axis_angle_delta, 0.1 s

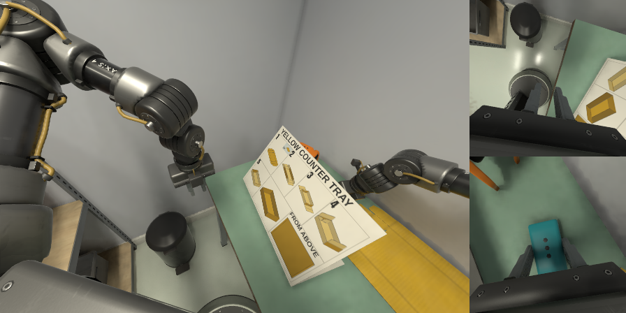R 623 -312 18, 35 13 -93, 34 -94 0, 55. L 402 200 182, 6 2 -100, 63 -78 2, 25. Base. Camera 131 19 606, 71 17 -68, 23 -97 0

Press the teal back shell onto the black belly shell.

right position: -0.1 0.0 1.9; rotation: 0.01 0.02 -1.00 0.5; gripper: 4.5
base: 0.0 0.0 0.0
